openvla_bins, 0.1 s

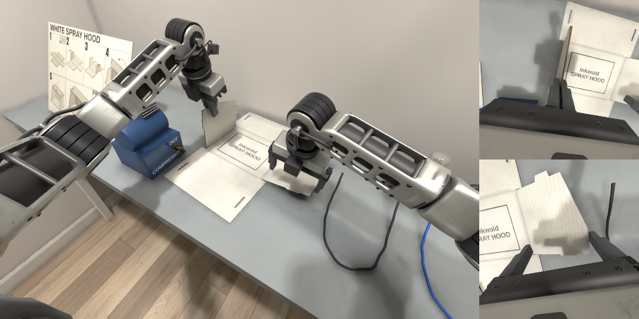R 135 40 540, 9 53 84, 82 44 -36, 110. L -76 -136 616, 16 52 84, 80 43 -42, 2. Base. Head 18 45. Camera 451, 0 -71 -70

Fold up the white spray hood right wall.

125 119 123 140 132 131 254 128 128 128 128 128 128 0 128 128 128 128 128
